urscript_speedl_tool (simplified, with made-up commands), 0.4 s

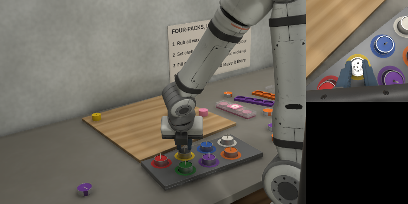R 63 476 911, 8 85 53, 99 0 -14, 20. Base. Camera 529, -2 35 94, 100 6 0

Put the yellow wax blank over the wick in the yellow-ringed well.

speedl(in_tool([0.028, -0.005, -0.038, 0.01, 0.00, -0.01]), a=5)
rq_move(146)
set_base([0.000, 0.000, 0.000])
